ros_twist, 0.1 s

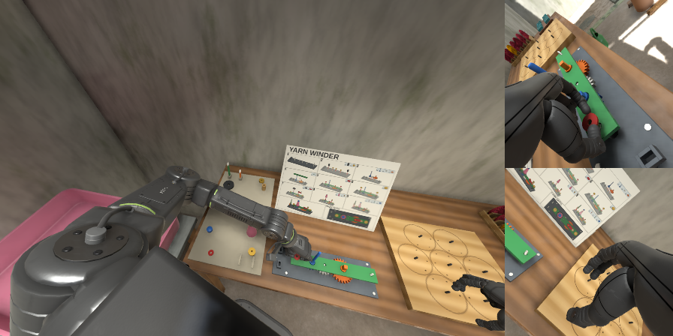R 402 -371 211, 0 0 -100, 91 42 0, 48, tips 13 9 105, 20 70 105, 6 70 105, -9 34 55, -18 33 50. L 359 -7 62, 0 0 -100, -24 97 0, 9, tips 15 -23 91, 15 -53 92, 5 -37 55, -8 -35 49, -18 -34 44. Base. Camera 123 38 699, 61 34 -72, 49 -87 0

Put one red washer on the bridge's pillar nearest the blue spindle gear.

right_twist: {linear: {x: 0.000, y: 0.000, z: 0.000}, angular: {x: 0.00, y: 0.00, z: 0.00}}
right_gripper: {position: 0.048}
right_thumb: {thumb_x: 0.000, thumb_y: 0.000, thumb_z: 0.000}
right_index: {index_x: 0.000, index_y: 0.000, index_z: 0.000}
right_middle: {middle_x: 0.000, middle_y: 0.000, middle_z: 0.000}
right_ring: {ring_x: 0.000, ring_y: 0.000, ring_z: 0.000}
right_little: {little_x: 0.000, little_y: 0.000, little_z: 0.000}
left_twist: {linear: {x: 0.006, y: 0.015, z: -0.005}, angular: {x: 0.05, y: 0.13, z: 0.00}}
left_gripper: {position: 0.000}
left_thumb: {thumb_x: 0.000, thumb_y: 0.000, thumb_z: 0.000}
left_index: {index_x: 0.000, index_y: 0.000, index_z: 0.000}
left_middle: {middle_x: 0.000, middle_y: 0.000, middle_z: 0.000}
left_ring: {ring_x: 0.000, ring_y: 0.000, ring_z: 0.000}
left_little: {little_x: 0.000, little_y: 0.000, little_z: 0.000}
cmd_vel: {linear: {x: 0.000, y: 0.000}, angular: {z: 0.00}}
